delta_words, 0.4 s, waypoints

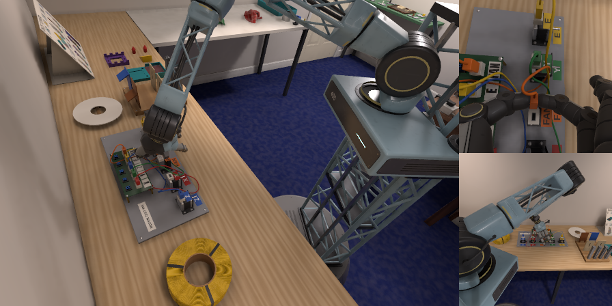R -183 692 646, -21 87 44, 86 -6 51, 8, tips 0 -19 158, 30 97 175, 0 12 160, -30 98 175. Base. Camera 762, 9 72 69, 99 -12 0

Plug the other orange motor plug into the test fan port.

R right 3 up 1 near 5 tipnear 8 cw 1 tipright 5 close 8t500504498i500500500m500494497r500500499 B500500500
